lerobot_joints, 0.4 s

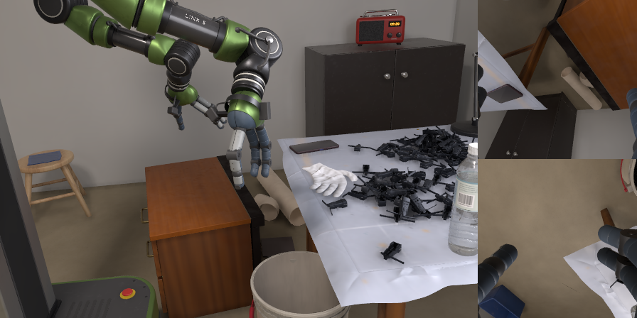R joints -9 26 39 -40 -97 -43, 530 -246 789, -2 -19 -98, 50 85 -18, 74, tips 0 -46 146, 12 45 147, -12 45 147. L joints -16 -2 72 -29 -96 -2, 430 233 759, 37 30 -88, -83 54 -16, 126, tips 0 75 145, 12 -74 147, -12 -74 147. Torso joints 753. Camera 475 -958 1093, 5 93 -36, 99 -8 -7
{"right_j1.pos": -9.1, "right_j2.pos": 25.9, "right_j3.pos": 39.3, "right_j4.pos": -39.7, "right_j5.pos": -97.4, "right_j6.pos": -42.8, "right_grip.pos": 59, "right_thumb_x.pos": 0.0, "right_thumb_y.pos": -46.5, "right_thumb_z.pos": 145.6, "right_index_x.pos": 11.5, "right_index_y.pos": 45.0, "right_index_z.pos": 146.8, "right_middle_x.pos": -11.5, "right_middle_y.pos": 45.0, "right_middle_z.pos": 146.8, "left_j1.pos": -15.9, "left_j2.pos": -1.6, "left_j3.pos": 72.0, "left_j4.pos": -29.2, "left_j5.pos": -96.4, "left_j6.pos": -2.2, "left_grip.pos": 100, "left_thumb_x.pos": 0.0, "left_thumb_y.pos": 75.2, "left_thumb_z.pos": 145.4, "left_index_x.pos": 11.5, "left_index_y.pos": -74.1, "left_index_z.pos": 146.5, "left_middle_x.pos": -11.5, "left_middle_y.pos": -74.1, "left_middle_z.pos": 146.5, "t1.pos": 752.6}

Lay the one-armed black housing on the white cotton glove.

{"right_j1.pos": -11.3, "right_j2.pos": 28.3, "right_j3.pos": 34.6, "right_j4.pos": -50.2, "right_j5.pos": -87.5, "right_j6.pos": -52.8, "right_grip.pos": 59, "right_thumb_x.pos": 0.0, "right_thumb_y.pos": -46.1, "right_thumb_z.pos": 146.0, "right_index_x.pos": 11.5, "right_index_y.pos": 45.9, "right_index_z.pos": 146.9, "right_middle_x.pos": -11.5, "right_middle_y.pos": 45.9, "right_middle_z.pos": 146.9, "left_j1.pos": -12.5, "left_j2.pos": -2.2, "left_j3.pos": 70.2, "left_j4.pos": -41.8, "left_j5.pos": -85.9, "left_j6.pos": -6.0, "left_grip.pos": 100, "left_thumb_x.pos": 0.0, "left_thumb_y.pos": 75.2, "left_thumb_z.pos": 145.4, "left_index_x.pos": 11.5, "left_index_y.pos": -74.1, "left_index_z.pos": 146.5, "left_middle_x.pos": -11.5, "left_middle_y.pos": -74.1, "left_middle_z.pos": 146.5, "t1.pos": 752.6}
